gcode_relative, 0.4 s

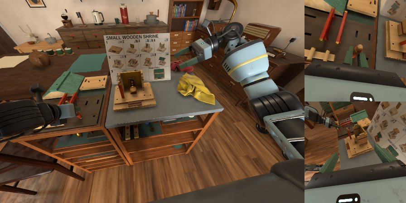R 657 -217 1027, 14 88 -45, 99 -16 -1, 110. L 563 278 880, 71 0 -71, 0 -100 0, 15. Base. Head -10 46. Camera 218 -14 1232, 68 -12 -72, -17 -98 0

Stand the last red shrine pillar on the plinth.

T2 G91 G1 X5.3 Y-15.5 Z73.9 A0.5 B-0.1 C0.0 S0.0
